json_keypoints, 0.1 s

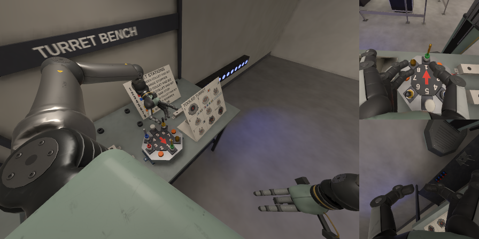R 372 -263 202, -3 5 -100, -51 86 6, 18, tips 0 -19 129, 23 102 129, 0 17 131, -23 102 129. L 438 351 239, -20 -83 -52, -97 25 -2, 44, tips 0 31 145, 23 -90 139, 0 -30 146, -23 -17 146. Base. Head 32 50. Camera 121 42 751, 54 34 -77, 54 -84 0
{"right": {"points": [375.9, -269.8, 321.7, 382.1, -279.8, 200.7, 362.5, -246.8, 203.1], "thumb": [0.0, -18.7, 128.7], "index": [23.0, 102.3, 129.2], "middle": [0.0, 17.5, 130.7], "ring": [-23.0, 102.5, 129.1]}, "left": {"points": [461.7, 450.1, 302.3, 406.7, 358.8, 238.6, 468.4, 342.9, 240.1], "thumb": [0.0, 31.3, 144.8], "index": [23.0, -90.2, 138.6], "middle": [0.0, -30.2, 146.4], "ring": [-23.0, -17.0, 145.6]}, "base": [0.0, 0.0, 0.000], "head": [0.566, 0.872]}

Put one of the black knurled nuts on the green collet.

{"right": {"points": [375.3, -269.3, 322.0, 381.5, -279.4, 201.1, 362.0, -246.6, 203.4], "thumb": [0.0, -19.1, 128.7], "index": [23.0, 102.3, 129.1], "middle": [0.0, 17.4, 130.7], "ring": [-23.0, 102.5, 129.0]}, "left": {"points": [443.3, 478.6, 299.0, 386.5, 394.8, 224.2, 459.8, 376.2, 227.7], "thumb": [0.0, 38.0, 144.7], "index": [23.0, -102.2, 129.6], "middle": [0.0, -35.9, 146.4], "ring": [-23.0, -101.8, 129.4]}}
